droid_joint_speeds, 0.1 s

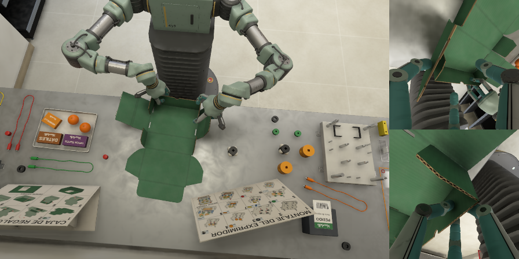R joints 95 33 -97 119 117 -85 -68, 417 -66 57, 0 21 -98, -100 3 0, 0, tips 0 -7 145, 6 6 145, -5 6 146. L joints 90 38 -74 92 140 -107 -126, 523 130 163, -3 -40 -92, 82 -54 20, 86, tips 0 51 147, 45 -26 146, -44 -25 147. Torso joints 330. Base. Camera 912 102 1149, -30 0 -95, -7 100 2

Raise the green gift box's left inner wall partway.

[0.00, 0.00, 0.00, 0.00, 0.00, 0.00, 0.00, 0.88, 0.000, 0.000, 0.000, 0.000, 0.000, 0.000, 0.000, 0.000, 0.000, 0.13, -0.41, -0.11, -0.02, -0.11, 0.05, 0.36, 0.41, 0.000, 0.000, 0.000, 0.000, 0.000, 0.000, 0.000, 0.000, 0.000, 0.000, 0.000, 0.000, 0.00]
